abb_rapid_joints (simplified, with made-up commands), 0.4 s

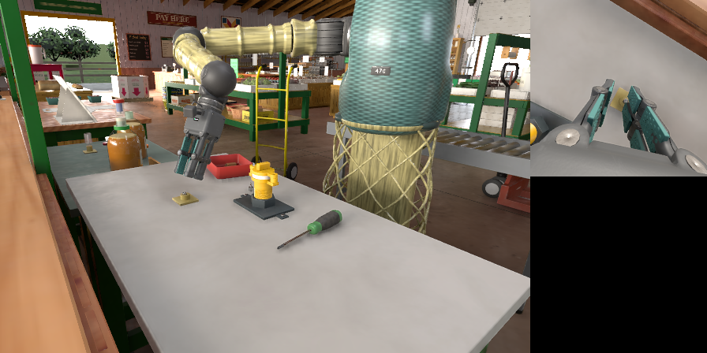R joints 85 58 81 110 -122 -68 72, 785 -312 87, 43 -9 -90, -20 -98 0, 26. Torso joints 704. Camera 1374 208 331, -84 -45 -32, -48 88 2
MoveAbsJ [84.8,58.0,80.9,109.9,-122.4,-68.5,71.9], v10, fine, tool0;
g_MoveTo 26.0;
Set_torso [703.9];

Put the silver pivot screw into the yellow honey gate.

MoveAbsJ [84.2,58.9,79.4,106.8,-121.0,-64.2,66.7], v100, fine, tool0;
Set_torso [702.2];
